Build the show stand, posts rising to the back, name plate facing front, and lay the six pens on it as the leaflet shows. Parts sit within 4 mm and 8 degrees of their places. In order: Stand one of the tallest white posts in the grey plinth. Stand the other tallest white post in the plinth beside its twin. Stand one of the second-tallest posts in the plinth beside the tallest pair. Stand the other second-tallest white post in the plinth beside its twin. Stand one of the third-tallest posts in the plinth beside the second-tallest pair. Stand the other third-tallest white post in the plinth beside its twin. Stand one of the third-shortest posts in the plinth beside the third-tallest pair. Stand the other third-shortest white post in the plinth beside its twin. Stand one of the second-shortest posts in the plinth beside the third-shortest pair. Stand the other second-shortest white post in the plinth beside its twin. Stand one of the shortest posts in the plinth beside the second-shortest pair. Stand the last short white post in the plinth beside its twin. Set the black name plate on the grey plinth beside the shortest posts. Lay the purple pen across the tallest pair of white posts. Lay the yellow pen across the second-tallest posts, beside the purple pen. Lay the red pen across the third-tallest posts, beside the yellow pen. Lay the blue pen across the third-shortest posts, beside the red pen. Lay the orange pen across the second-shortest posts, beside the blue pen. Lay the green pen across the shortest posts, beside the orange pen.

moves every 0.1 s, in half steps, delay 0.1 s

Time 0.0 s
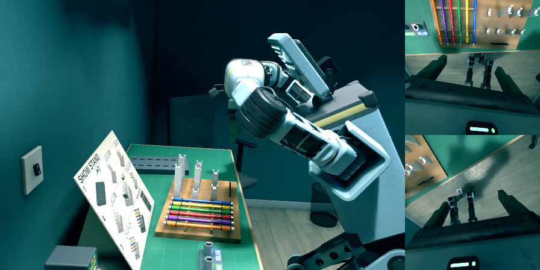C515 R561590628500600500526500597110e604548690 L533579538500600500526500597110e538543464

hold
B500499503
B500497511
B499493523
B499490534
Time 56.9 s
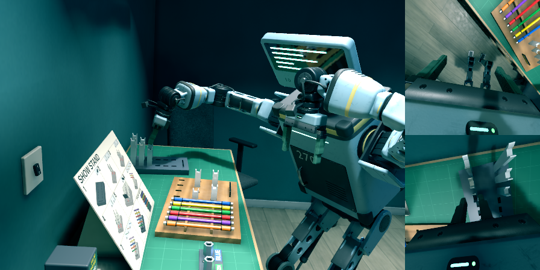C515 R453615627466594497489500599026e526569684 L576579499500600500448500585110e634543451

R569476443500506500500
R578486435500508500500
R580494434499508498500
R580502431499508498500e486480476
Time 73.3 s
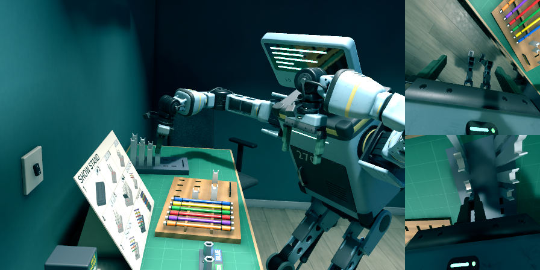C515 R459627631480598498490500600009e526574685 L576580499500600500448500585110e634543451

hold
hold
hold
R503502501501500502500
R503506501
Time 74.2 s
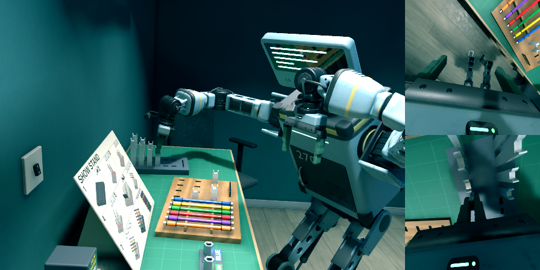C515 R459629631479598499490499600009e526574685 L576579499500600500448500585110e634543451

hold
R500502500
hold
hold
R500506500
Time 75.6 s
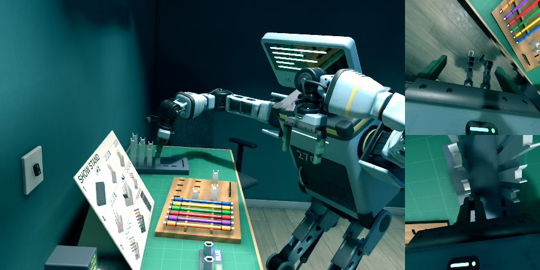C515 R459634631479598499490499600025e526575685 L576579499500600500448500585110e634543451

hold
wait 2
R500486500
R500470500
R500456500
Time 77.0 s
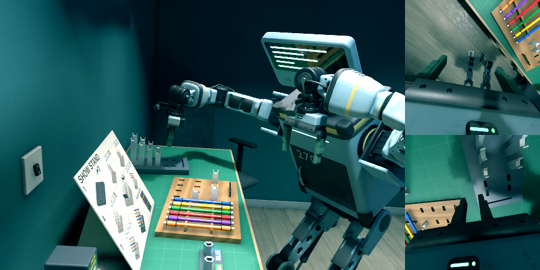C515 R477616617487599499495500600026e524570682 L576580499500600500448500585110e634543451

R586508442500506488500e486494480
R591516446499506487500
R593520449499506487500
R592524452500506488500
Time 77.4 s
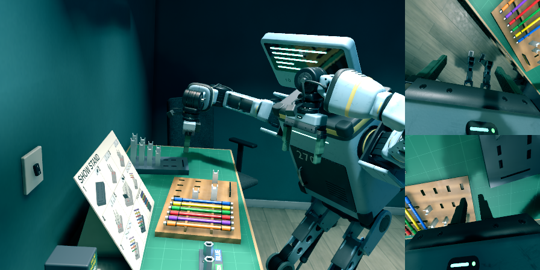C515 R496618605495600499500501600026e521569678 L576579499500600500448500585110e634543451

R591528458500506488500
R587530470500506488500
R577530480499506491500e493500488
R561526489499504494500
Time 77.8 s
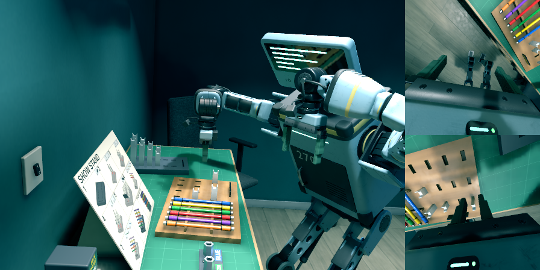C515 R515624597503600500505500600026e518570674 L576579499500600500448500585110e634543451

R542520496
R521512499
hold
hold
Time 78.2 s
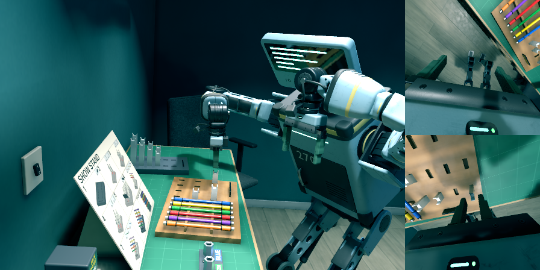C515 R523628596505600500506500600026e518570673 L576579499500600500448500585110e634543451

hold
R500522500
R502544499502500499500
R502546499
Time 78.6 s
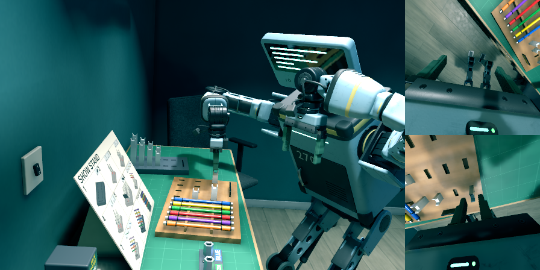C515 R523633596505600500506500600026e518572673 L576579499500600500448500585110e634543451

R499534498
R500524500
R500514500
hold
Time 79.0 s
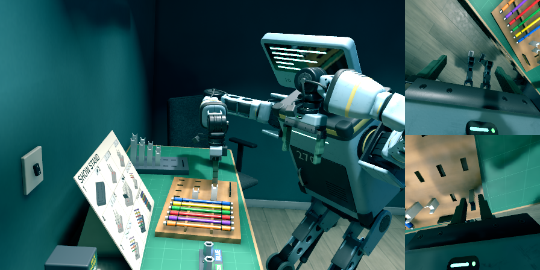C515 R523638596505600500506499600026e517574672 L576579499500600500448500585110e634543451

hold
R500500500500500500474
hold
hold
hold
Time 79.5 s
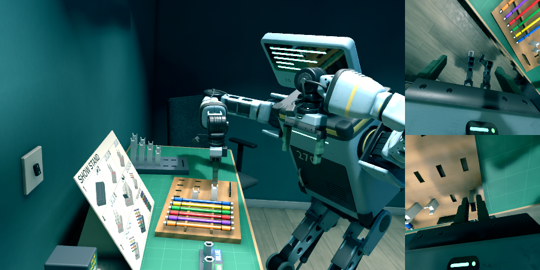C515 R523638596505600500506499600009e517574672 L576579499500600500448500585110e634543451

hold
hold
R500486500
R500472500
R500460500
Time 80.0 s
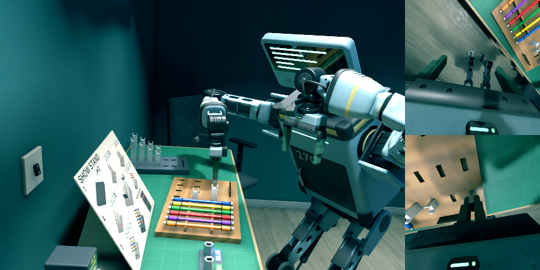C515 R523636596505600500506499600009e517573672 L576579499500600500448500585110e634543451

R499452503e506478506
R487444517e513480518
R472444535e523486535
R454456560500496500500
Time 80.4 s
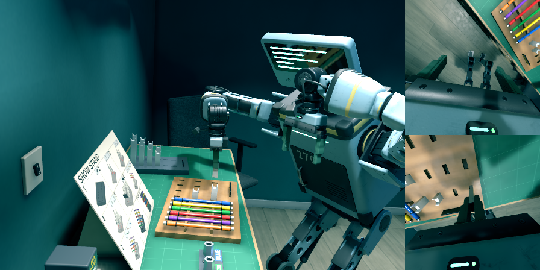C515 R521626598505600500506499600009e520570676 L576580498500600500448500585110e634543451

R437468577500494500500
R430480586502492499500
R428490587503492501500
R425498586501492502500
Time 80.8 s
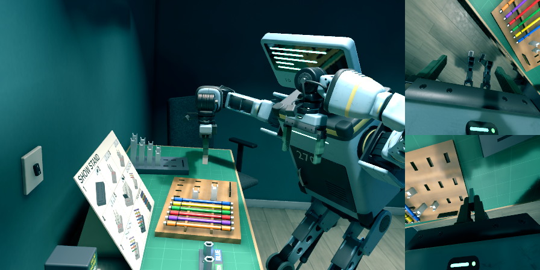C515 R508619615506600500501500600009e529573688 L576579499500600500448500585110e634543451

R424502584501492502500
R423508583501494502500
R422512584503494501500
R420518580503492501500
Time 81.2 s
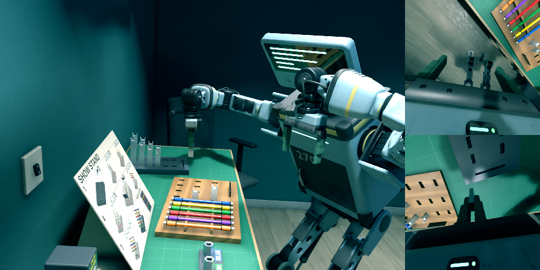C515 R492620633506600500496500600009e535576694 L576579499500600500448500585110e634543451

R421524575501492502500
R423532567501494502500
R429536554501496502500
R445534533e484494484 Le502500499
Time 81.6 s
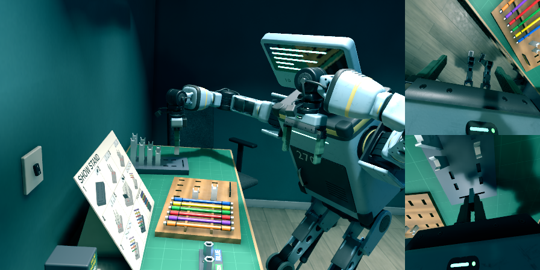C515 R476626648506600501491500600009e534577693 L576579499500600500448500585110e634543451

R462530514
R479516503
hold
hold
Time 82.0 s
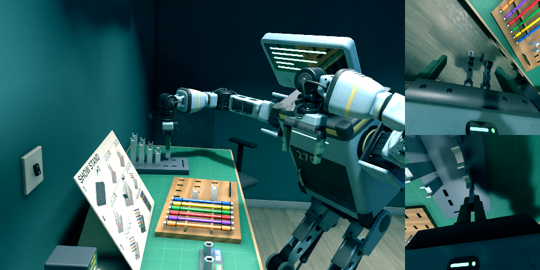C515 R469631652505600501491499600009e532576691 L576579499500600500448500585110e634543451

hold
hold
R493506500
R486510499500498500500
R488510500
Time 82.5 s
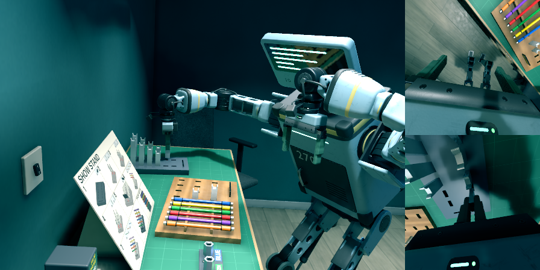C515 R468631652505600501490499600009e531576690 L576579499500600500448500585110e634543451

R496506500
R500508500
R500510500
R500512500
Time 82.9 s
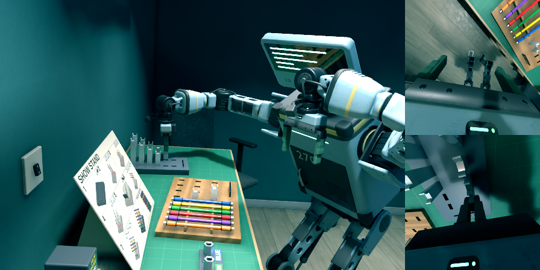C515 R467633652505600501490499599009e531576690 L576579499500600500448500585110e634543451

R500510500
R500510500
hold
hold
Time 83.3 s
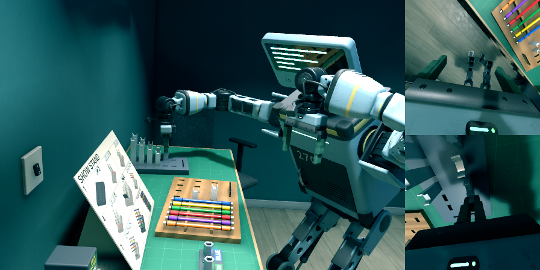C515 R467635652505600502490499599009e531576690 L576579499500600500448500585110e634543451

hold
R500506500
R500512500
R500516500
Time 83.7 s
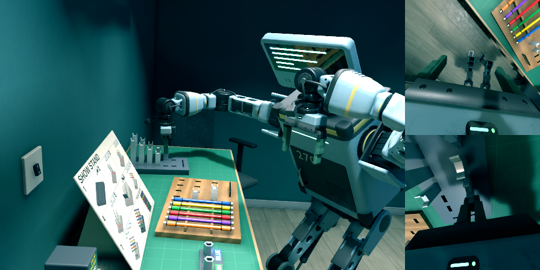C515 R467636652505600501490499599009e531577690 L576579499500600500448500585110e634543451

R500514500
R500508500
hold
hold
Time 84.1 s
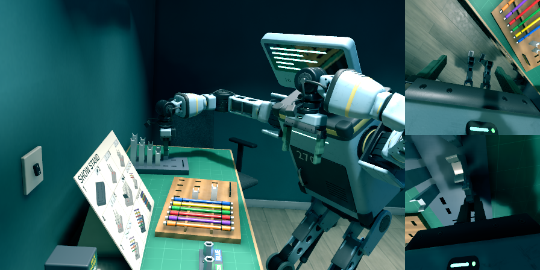C515 R467638652505600501490499599009e530577690 L576579499500600500448500585110e634543451

R500504500500500500517
hold
hold
hold
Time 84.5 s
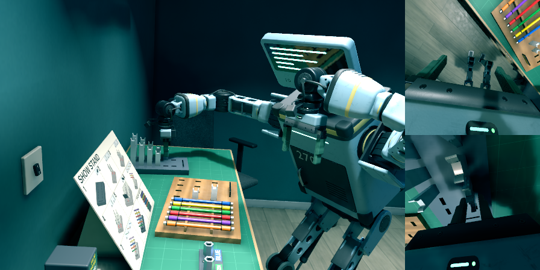C515 R467638652505600501490499599026e530577690 L576579499500600500448500585110e634543451

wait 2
R500486500
R500470500
R500456500
R501448497
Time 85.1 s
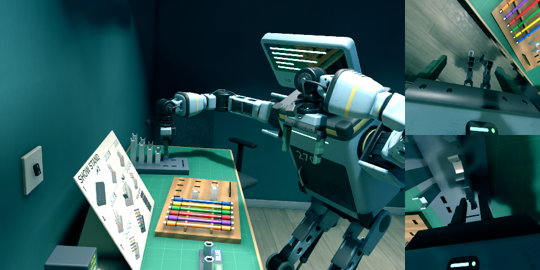C515 R467633652505600501490499599026e531576690 L576579499500600500448500585110e634543451

R507442484499502503500
R517440466500502507500
R534446443501504509500
R545458422501504509500
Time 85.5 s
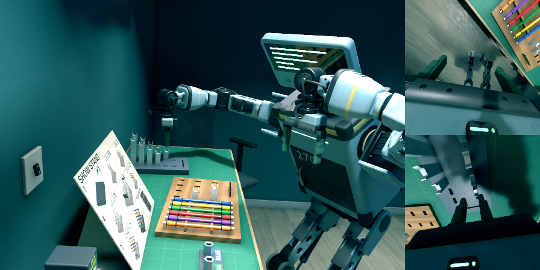C515 R470622647501600501491499600026e531574690 L576579499500600500448500585110e634543451

R551468409502504511500
R553478406500504512500e487484482
R553484406499504510500e482480478
R552488404499504510500
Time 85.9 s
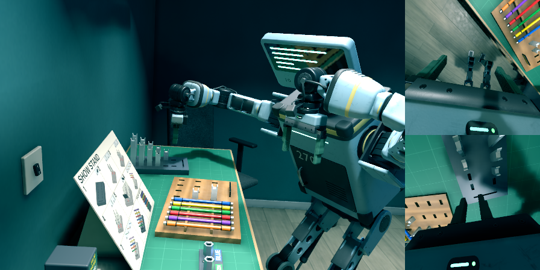C515 R480616627493600502494498600026e528571687 L576579499500600500448500585110e634543451

R554494403499504510500
R554498403497504511500
R554500403497504511500
R555502405499506510500e461476435
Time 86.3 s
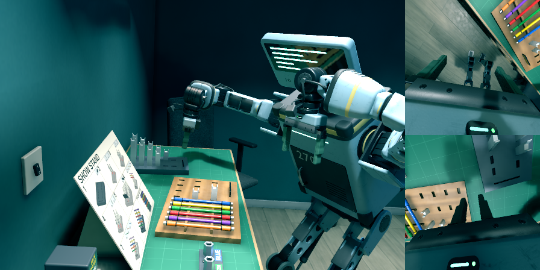C515 R492614607484599502498498600026e521568677 L576579499500600500448500585110e634543451

R555506405499506510500e461472423
R555508405497504511500e463474415
R555510405497504511500e465478407
R553514406497504511500e469482397
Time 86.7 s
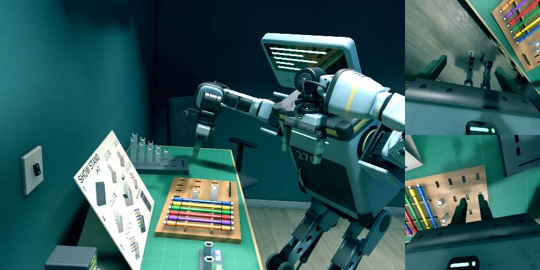C515 R503615586476597502502498600026e513563659 L576579499500600500448500585110e634543451

R553520406499504510500e473490388
R553526408499504510500e481490386
R548532416498504508500
R542538429498502508500
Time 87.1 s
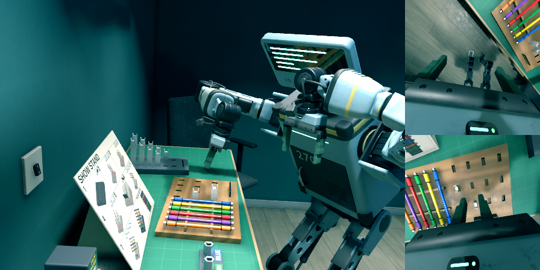C515 R515621564468595503505499600026e508561635 L576580498500600500448500585110e634543451

R528540453
R515536475498500501500
R506522490
hold
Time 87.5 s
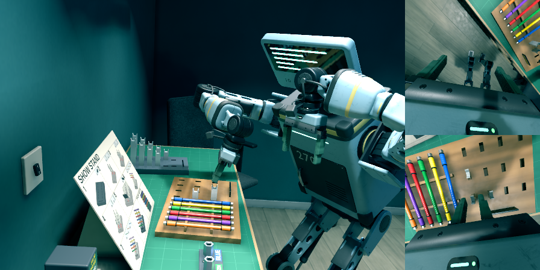C515 R519628557466594502506500600026e508564625 L576579499500600500448500585110e634543451

hold
hold
R497518502
R495538503501500502500
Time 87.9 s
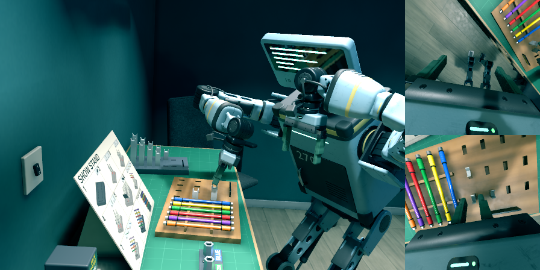C515 R519630557466594502506500600026e507565625 L576579499500600500448500585110e634543451

R497542502
R500534500
R500524500
R500514500
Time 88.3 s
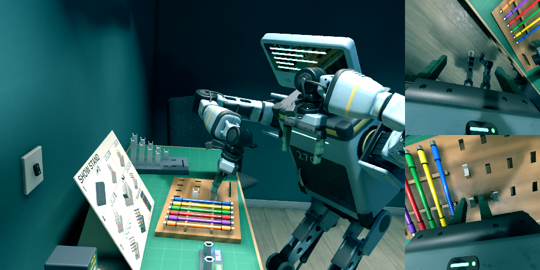C515 R519637558465594503506499600026e507569624 L576579499500600500448500585110e634543451

hold
hold
R500500500502500499474
hold
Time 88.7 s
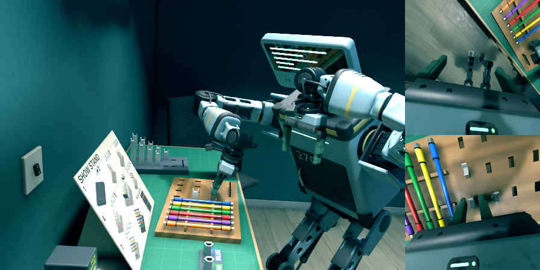C515 R519638558466594503506499600016e507569624 L576579499500600500448500585110e634543451

R500500500500500500500
hold
hold
hold
R500486500
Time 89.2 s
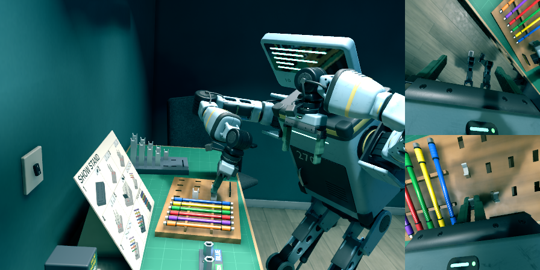C515 R519638558466594503506499600009e507569624 L576579499500600500448500585110e634543451

R500470500
R500458500
R498452504
R487446517e505464527
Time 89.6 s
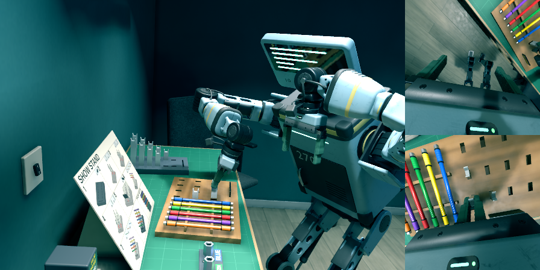C515 R519630558466594503506499600009e507565626 L576579499500600500448500585110e634543451

R475442536
R458450562500498500500
R442464583500494500500
R433476591500494500500
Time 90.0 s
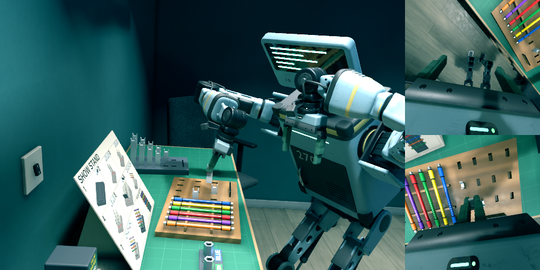C515 R510619570466594502504500600009e509561643 L576579498500600500448500585110e634543451

R434484593500494500500
R434492593501494502500e532512609
R435496594503494501500
R433502595502494499500
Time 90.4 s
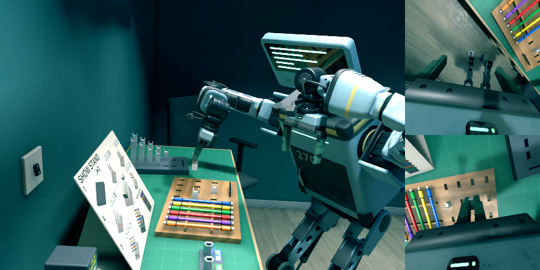C515 R497617590466594500499499600009e516564667 L576579499500600500448500585110e634543451

R433506595500494500500
R435510594501494502500
R435512594501494502500
R434518593500494500500
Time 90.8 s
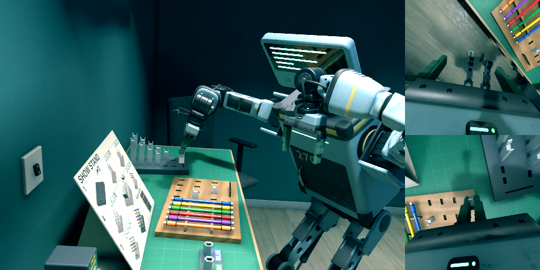C515 R483619610466594498494499600009e526571684 L576579499500600500448500585110e634543451

R437524591500494500500
R442532583
R450538572501496502500
R466538548
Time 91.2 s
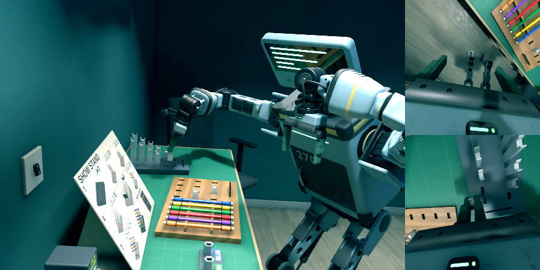C515 R471626628466594497490500600009e533576692 L576579499500600500448500585110e634543451

R481536527
R493522511
hold
hold
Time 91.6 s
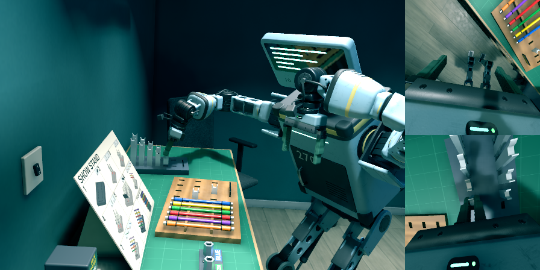C515 R468631632466594497490499599009e535577694 L576579499500600500448500585110e634543451

hold
R500500500
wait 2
R500504500
R502508499
R502512499501500502500
R500512500
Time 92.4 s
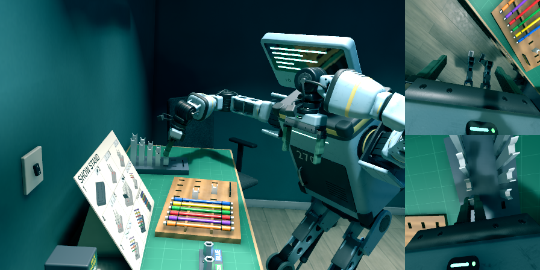C515 R468632631465594497490499599009e535577694 L576579499500600500448500585110e634543451

R500512500
R500510500
R500506500
hold
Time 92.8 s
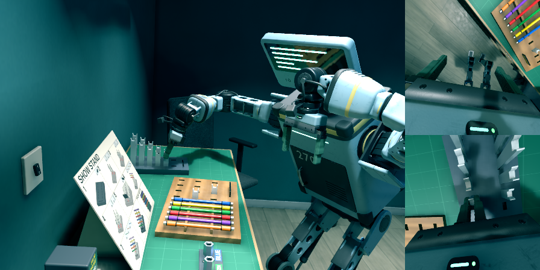C515 R468634632465594497490499599009e535578694 L576579499500600500448500585110e634543451

hold
R500508500
R500514500
R500516500
R500514500
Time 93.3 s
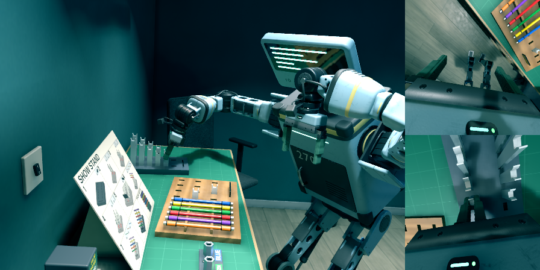C515 R468636632465594497490499599009e534578693 L576579499500600500448500585110e634543451

R500510500
hold
hold
R500502500500498500517
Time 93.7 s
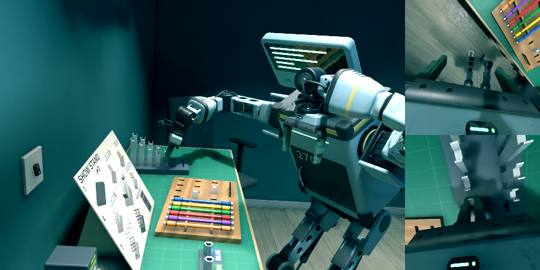C515 R468638632465594498490499599009e534578693 L576579499500600500448500585110e634543451

hold
hold
hold
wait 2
R500486500
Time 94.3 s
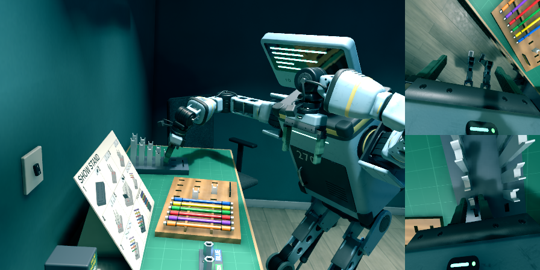C515 R468638632465594497489499599026e534578693 L576579499500600500448500585110e634543451

R500470500
R500456500
R502450496
R512446486
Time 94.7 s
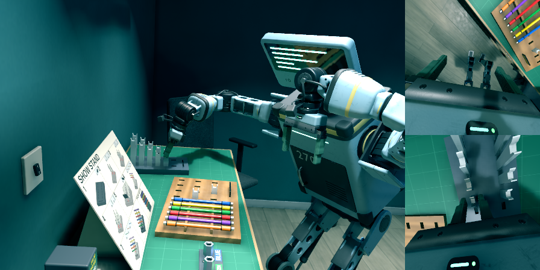C515 R468630631465594497489499599026e535577694 L576579499500600500448500585110e634543451

R525448471499502498500
R542458449500504496500e483480482 Le498500501
R557470431500504496500e473478474
R563480423500506496500e468478466
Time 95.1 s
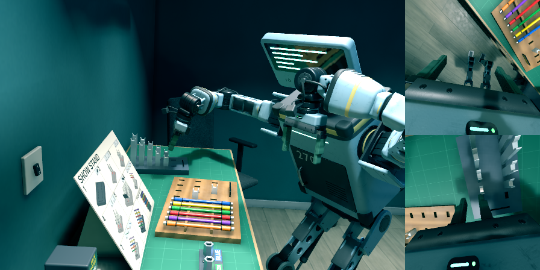C515 R477620621466594497491500600026e531574690 L576579499500600500448500585110e634543451

R568492422500508493500e464478459
R567496421500506493500e460478452
R569500420499506491500e459476443
R569506420498506492500
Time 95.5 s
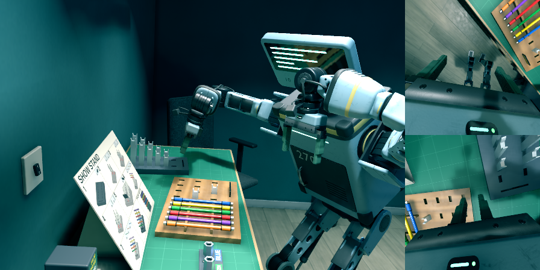C515 R491619604471596499496500600026e523569680 L576579499500600500448500585110e634543451

R568508422499506494500
R568512422500506493500
R567514421500508493500
R565520422499508494500e467482413
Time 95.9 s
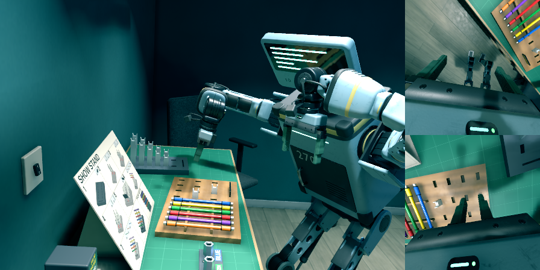C515 R505621588475597501502500600026e514566664 L576579499500600500448500585110e634543451

R566526423499506494500
R559530435499504494500
R548534444
R531534463499502498500
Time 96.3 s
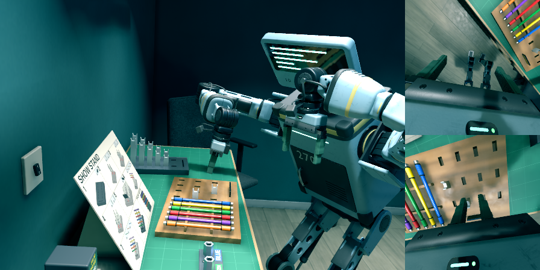C515 R518627573479598501505500600026e509565646 L576579499500600500448500585110e634543451

R518532480
R507520491499500498500
hold
hold
